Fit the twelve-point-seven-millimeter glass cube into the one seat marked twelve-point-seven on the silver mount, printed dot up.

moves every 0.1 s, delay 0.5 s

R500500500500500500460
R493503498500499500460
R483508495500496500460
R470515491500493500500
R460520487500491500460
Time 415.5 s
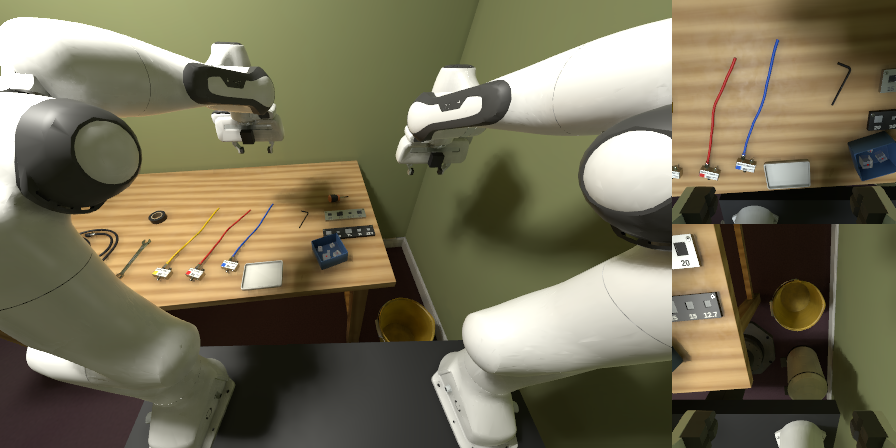C546 R570611413500600500600500503080e587529298 L434603432500600500600500503080e413534315

R454522485500489500460
R453522486500489500460
R453522486500489500500
R453522485501489500500
R453523485501489500500
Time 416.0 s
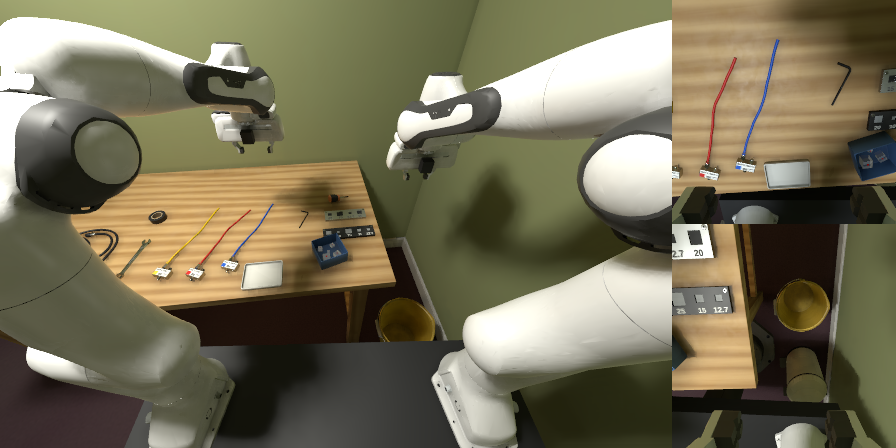C546 R559617409500600499599500512040e585529298 L434603432500600500600500503080e413534315

R453524485500489501500
R453524486500489501500
R455524486500489500500
R455527486500489500500
R456529487500489501500
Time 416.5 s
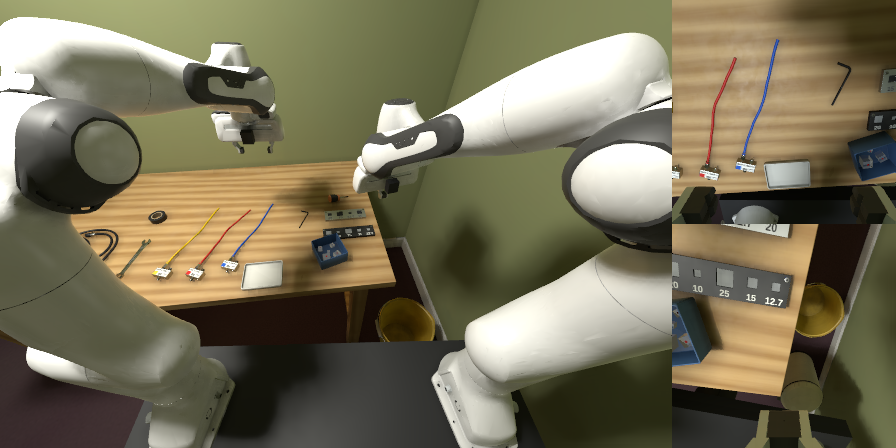C546 R533629401501600500595499532000e581530303 L434603432500600500600500503080e413534315

R461533488500490501500
R467539490500491501500
R475538492501492501500
R484531495501494501500
R492518497
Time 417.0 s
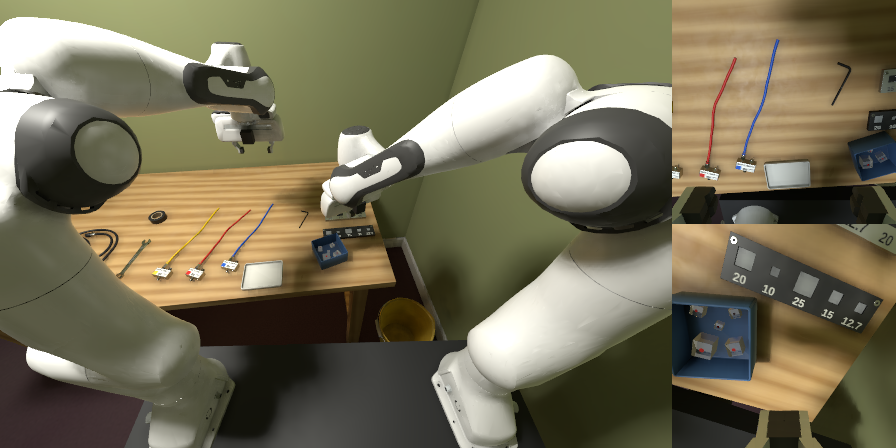C546 R508643393501600500586500551000e573533314 L434603432500600500600500503080e413534315

R498508500500499500500
hold
R500500500
hold
R500505501500501501500
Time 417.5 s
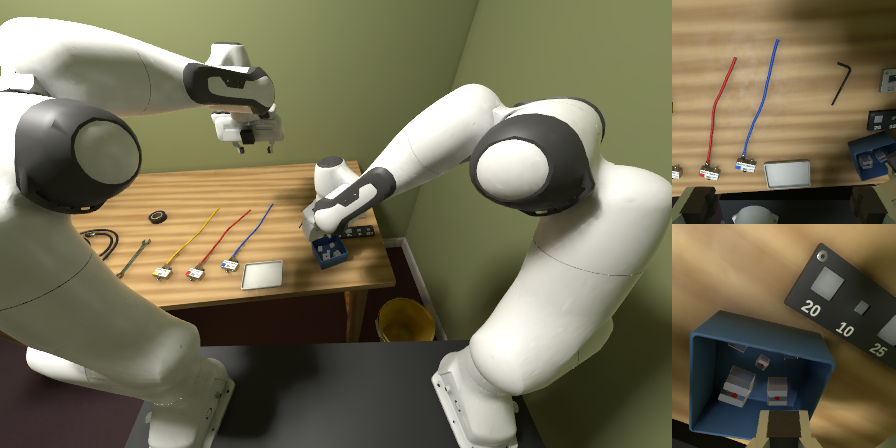C546 R496660389500600500579500562000e566540325 L434603432500600500600500503080e413534315

R500515504500503501500
R500521504500504500500
R500520503500503500500
R500516501
R500514501501501500500
R500511500
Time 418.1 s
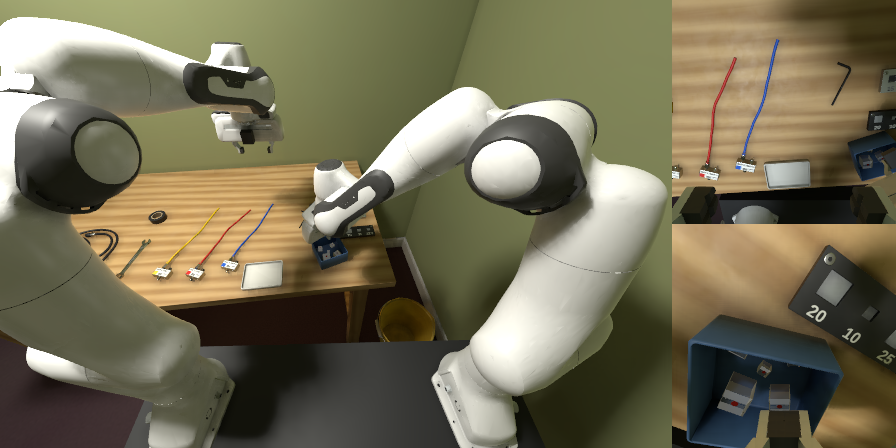C546 R496662390500600500579500561000e565542327 L434603432500600500600500503080e413534315

R500507500
R501506500
R500505500
R499503499500503500500
R497502499500508500500
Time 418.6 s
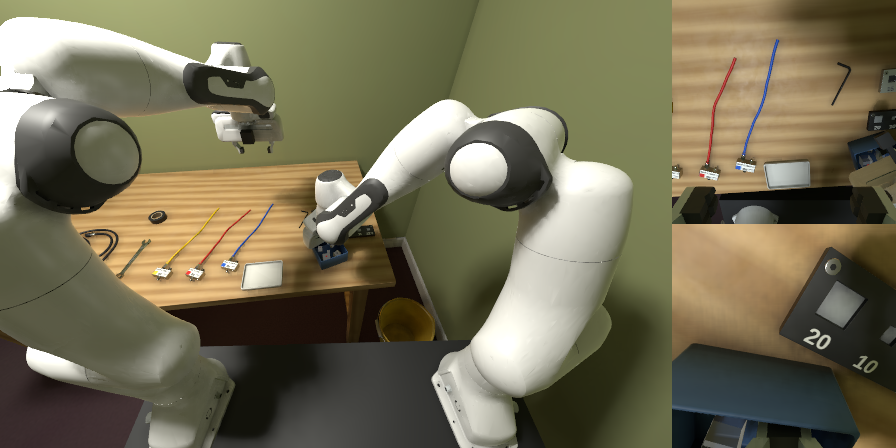C546 R496672391500600500582500558000e562546331 L434603432500600500600500503080e413534315

R495502498499512500500
R494502497499513500500
R495502497500512500500
R494502497500512500500
R496500499500509500500
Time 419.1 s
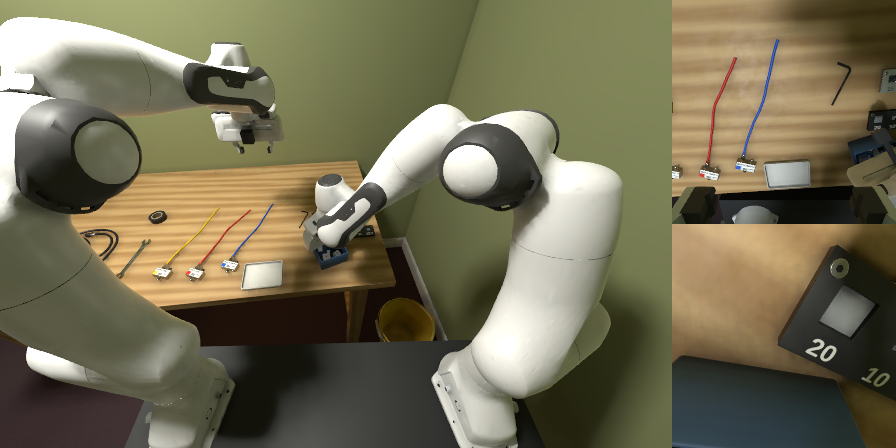C546 R495674391500600501584500555000e561546332 L434603432500600500600500503080e413534315

R498497499500504500517
R502494501500497500500
R505492502500489500500
R505495503500489500500
R502498501
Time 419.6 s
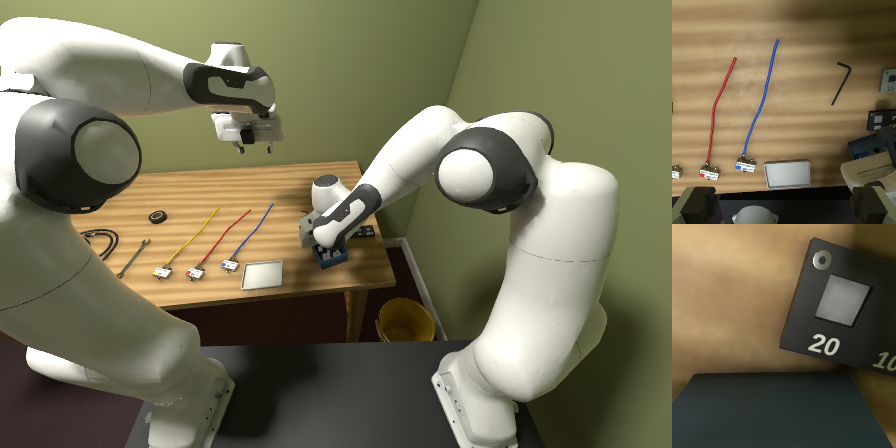C546 R493674390500600500594500534000e559547331 L434603432500600500600500503080e413534315

hold
hold
hold
hold
R500504501500498500497
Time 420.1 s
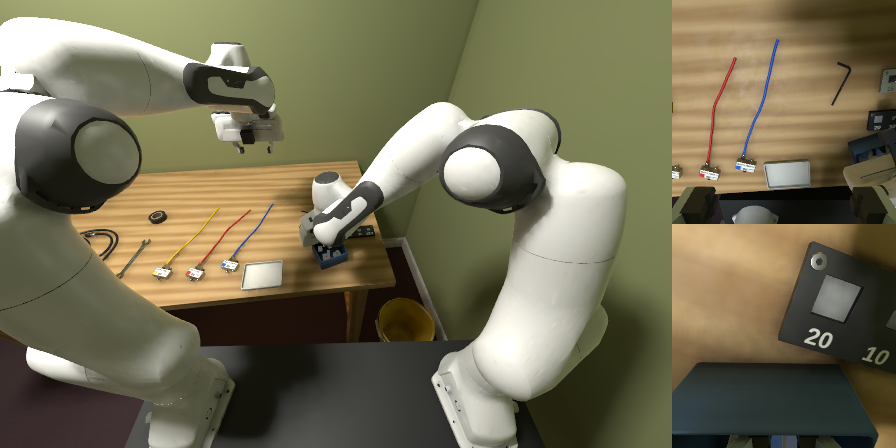C546 R494671390500600500590500544017e561545330 L434603432500600500600500503080e413534315

R500508501500497500497
R501509501500498500500
R500507501
R500505500
R500504500
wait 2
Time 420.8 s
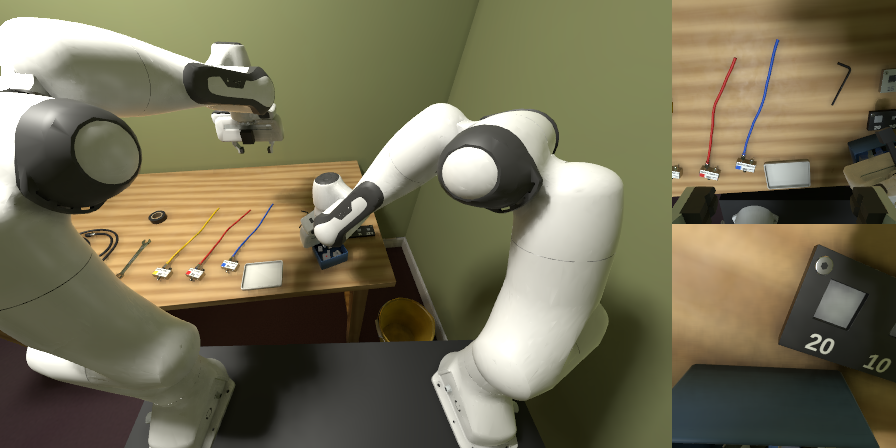C546 R494674391500600500589500546014e560547332 L434603432500600500600500503080e413534315

R500500499500500500486
hold
R500500500
hold
hold
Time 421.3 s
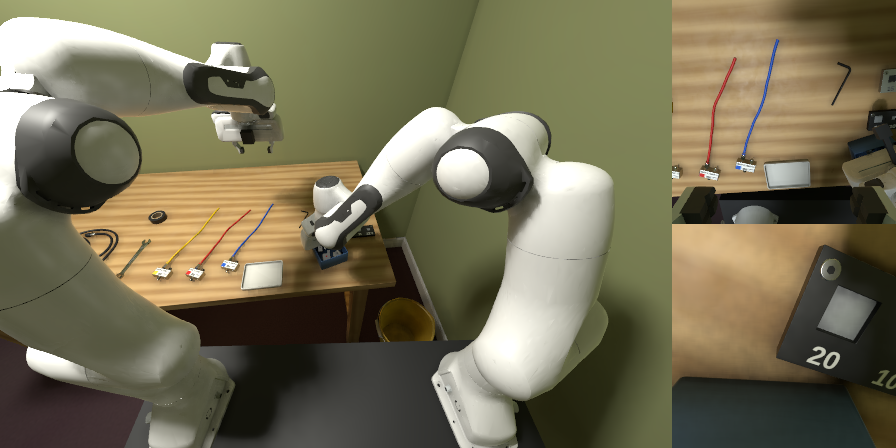C546 R494675391500600500589500546014e559548333 L434603432500600500600500503080e413534315

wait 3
R500491500
R500480500
R500469500
R501466502
R505467513500503501500
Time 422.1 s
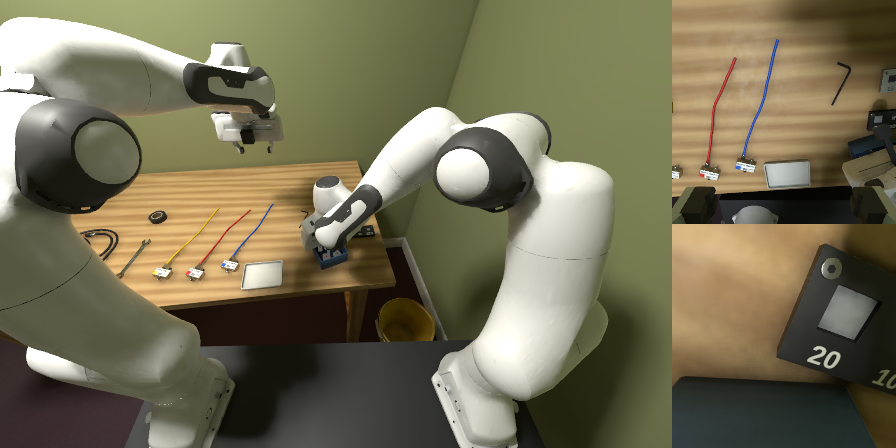C546 R494675391500600500589500546012e559548333 L434603432500600500600500503080e413534315

R511474526500506501500
R518488538500509501500
R520499545501510502500
R521505548501511502500
R522505548502512502500
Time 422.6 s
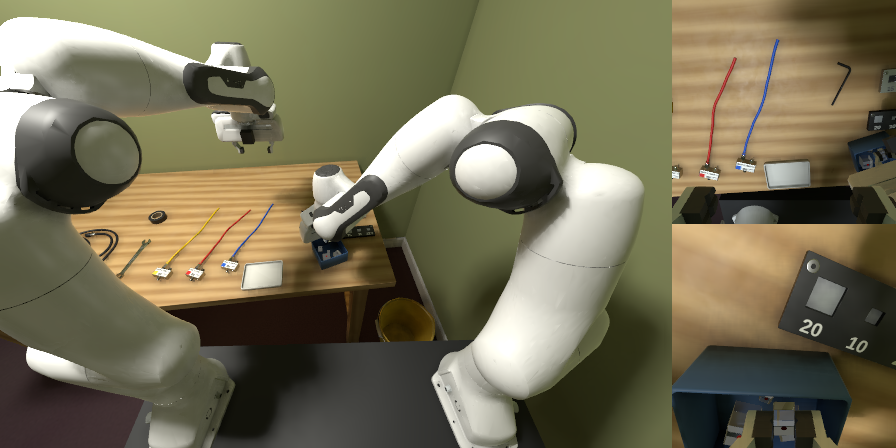C546 R495662392500600501589500546012e564541326 L434603432500600500600500503080e413534315

R521505548502511502500
R521506547502511502500
R519510541501510502500
R515515533501508502500
R508520520
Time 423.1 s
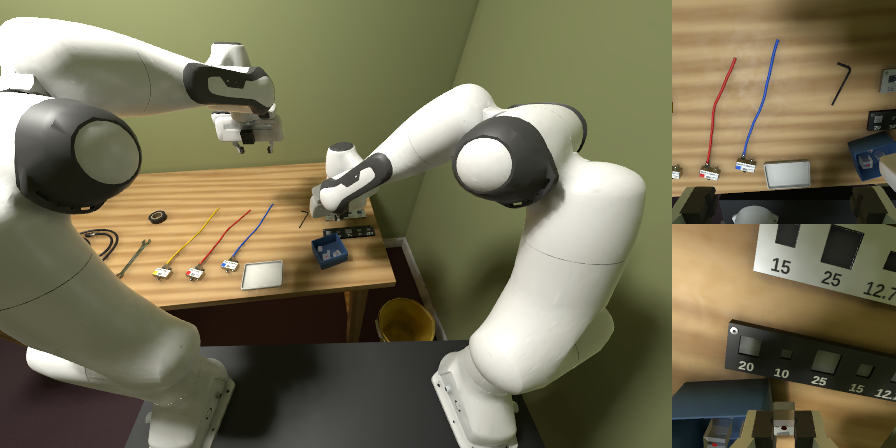C546 R504658414497600502596502529012e566546334 L434603432500600500600500503080e413534315

R503522507501501500500
R500514500
R500504499501500500500
R499500499
hold
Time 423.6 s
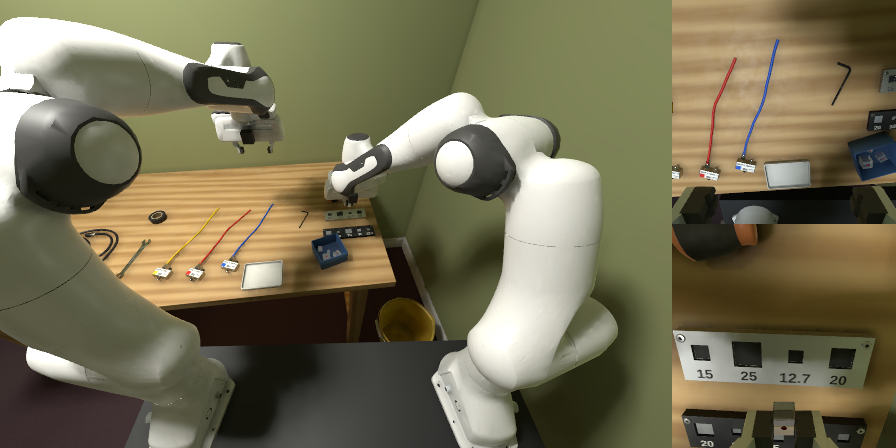C546 R514665436494600504599506512012e567555345 L434603432500600500600500503080e413534315

hold
hold
R500504499
R500509498
R500511498
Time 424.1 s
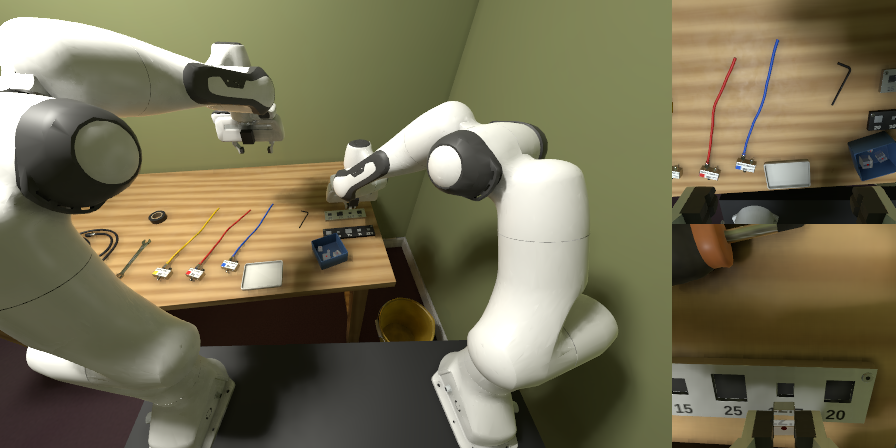C546 R515669436494600505599505511012e566556346 L434603432500600500600500503080e413534315

R500509499
R500506500
R500504500
R500502500
R500502500
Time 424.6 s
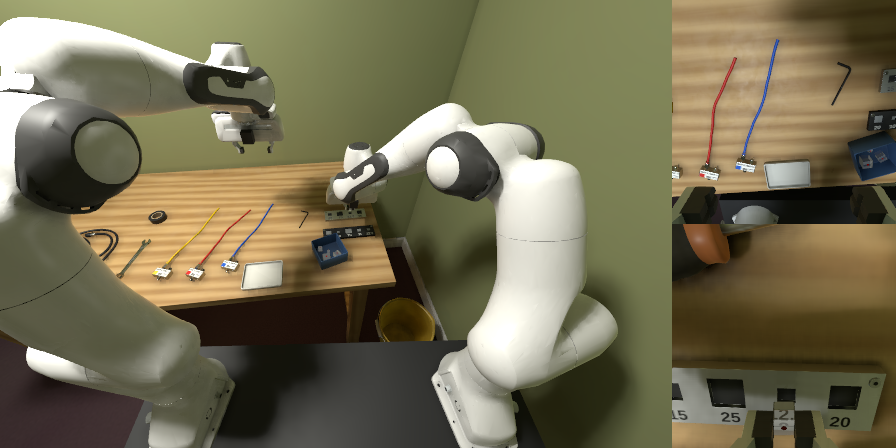C546 R515672436494600505599505511012e566558347 L434603432500600500600500503080e413534315

R501501500
R502501499
R502501498
R501501497
R501501498498500498500
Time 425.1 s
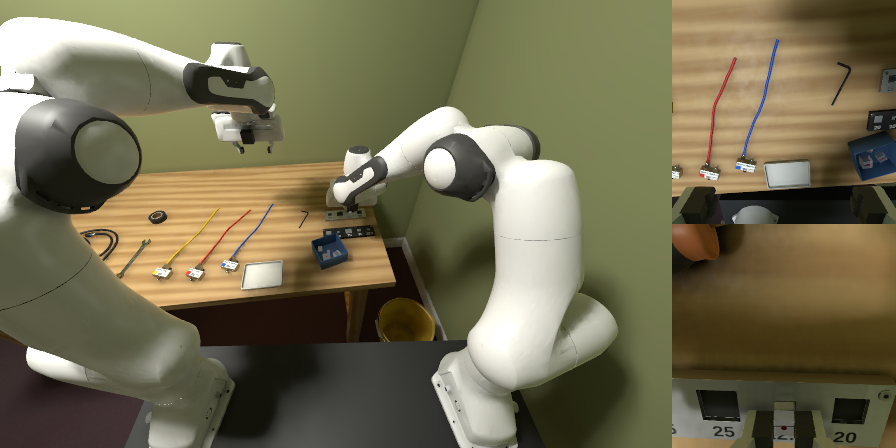C546 R515674436494600505599505511012e565559348 L434603432500600500600500503080e413534315

R501502499497500496500
R500503499496500496500
R500503500497500497500
R500502500498500498500
hold
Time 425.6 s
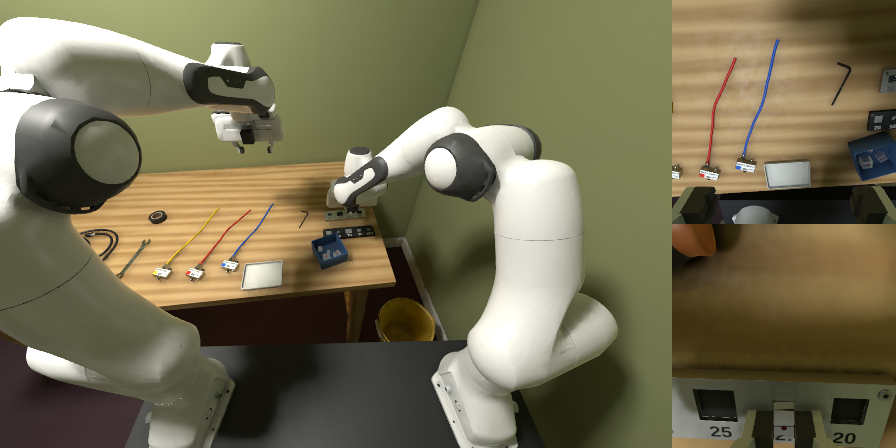C546 R515674435496600504599504512012e565558348 L434603432500600500600500503080e413534315

hold
R500501500500500500520
hold
hold
hold
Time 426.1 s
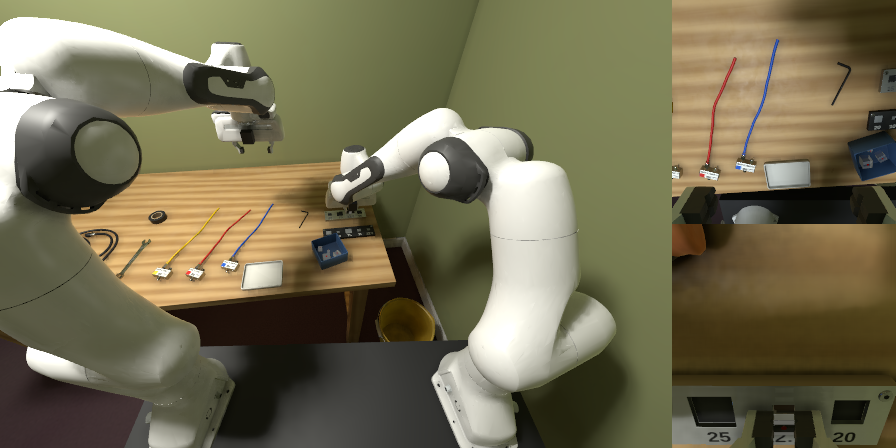C546 R515675436500600500599500511012e564560349 L434603432500600500600500503080e413534315

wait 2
R500498500500500500540
R500490500500500500540
R500480500500500500527
R500470498
R500466494
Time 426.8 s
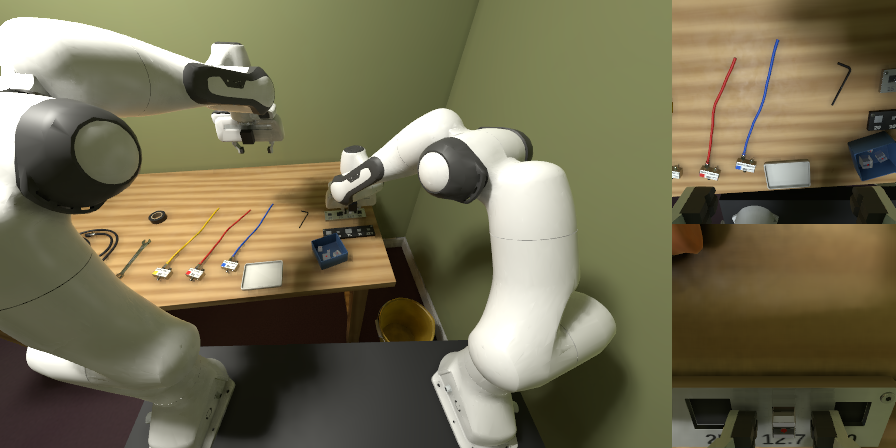C546 R515675435500600500599500511032e564560349 L434603432500600500600500503080e413534315

R501460491
R501458490
R501464492
R500476494
R501489497
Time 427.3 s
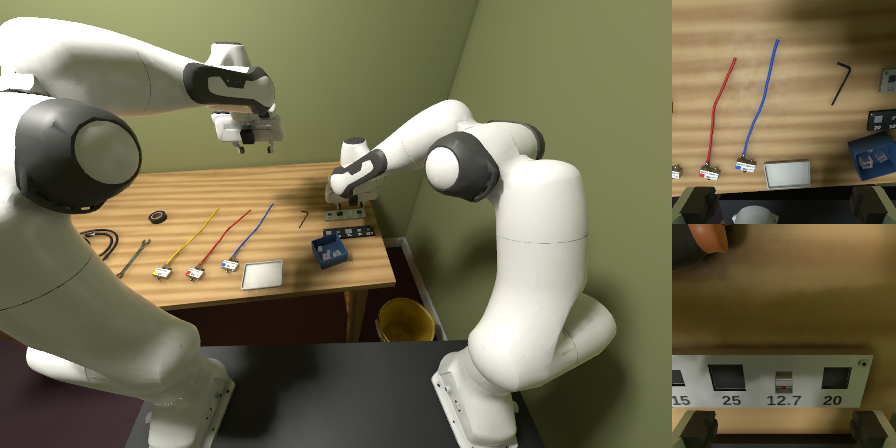C546 R515663434500600500599500511080e566554344 L434603432500600500600500503080e413534315

R501496499
hold
hold
hold
hold
